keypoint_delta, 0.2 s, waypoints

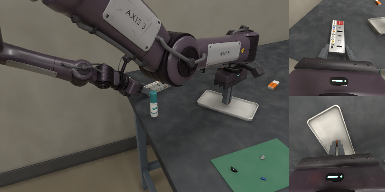R 261 449 626, 0 100 0, -82 0 -58, 5. L -17 460 741, 68 57 47, 57 0 -82, 50. Camera 478, -3 55 83, 100 6 0

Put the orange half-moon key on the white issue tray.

R501507501512500508488499491 L500501500493501508505500492
